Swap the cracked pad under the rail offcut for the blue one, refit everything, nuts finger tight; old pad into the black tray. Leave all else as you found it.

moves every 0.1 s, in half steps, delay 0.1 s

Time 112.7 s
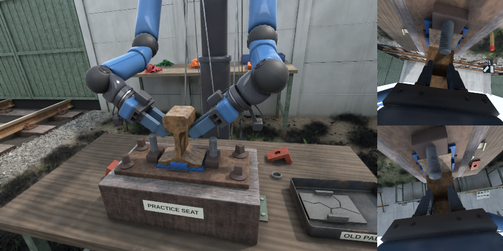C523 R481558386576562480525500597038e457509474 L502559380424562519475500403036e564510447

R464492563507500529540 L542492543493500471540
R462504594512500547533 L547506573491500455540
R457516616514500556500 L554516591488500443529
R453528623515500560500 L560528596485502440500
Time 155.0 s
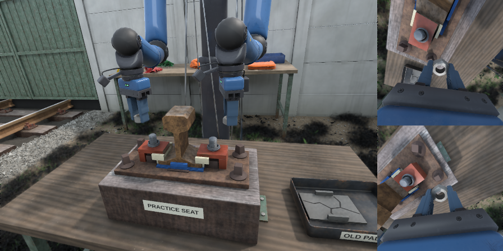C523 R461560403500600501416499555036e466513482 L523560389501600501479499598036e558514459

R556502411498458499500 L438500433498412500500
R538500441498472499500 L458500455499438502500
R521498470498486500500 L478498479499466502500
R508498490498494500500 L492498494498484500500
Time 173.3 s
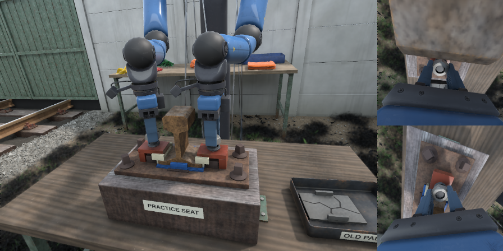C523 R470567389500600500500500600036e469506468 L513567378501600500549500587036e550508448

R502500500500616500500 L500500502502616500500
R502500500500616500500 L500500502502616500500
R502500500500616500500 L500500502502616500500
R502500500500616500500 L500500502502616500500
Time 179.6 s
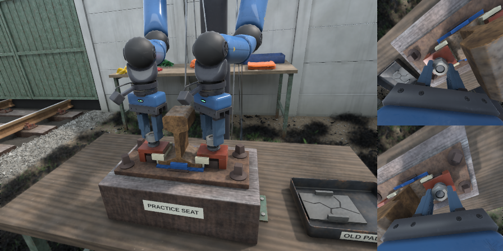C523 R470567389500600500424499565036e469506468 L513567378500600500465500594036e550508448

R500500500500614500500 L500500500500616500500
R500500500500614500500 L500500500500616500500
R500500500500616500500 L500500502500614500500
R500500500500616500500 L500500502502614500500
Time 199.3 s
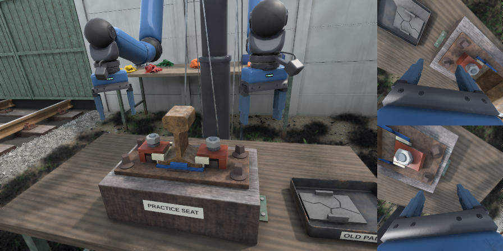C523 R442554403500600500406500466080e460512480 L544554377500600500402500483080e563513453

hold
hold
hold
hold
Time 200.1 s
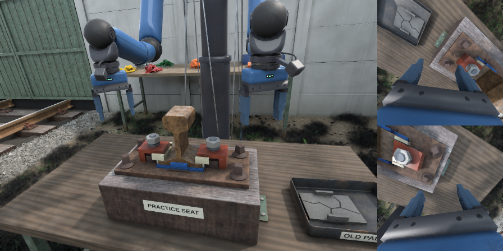C523 R442554403500600500406500466080e460512480 L544554377500600500402500482080e563513453

hold
hold
hold
hold
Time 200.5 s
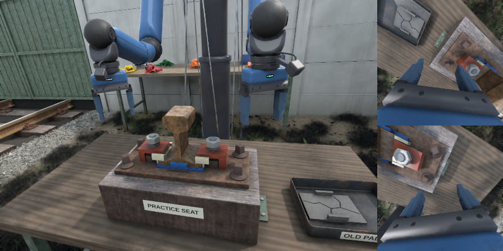C523 R442554403500600500406500466080e460512480 L544554377500600500402500482080e563513453

done
